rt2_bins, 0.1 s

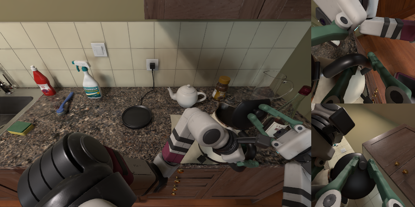R 486 34 339, -11 90 42, 62 -27 74, 20. L 454 -7 204, 53 -58 -61, -78 -62 -9, 25. Camera 113 60 595, 53 53 -66, 70 -71 0

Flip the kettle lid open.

0 127 127 128 132 126 127 255 128 128 128 128 128 128 254
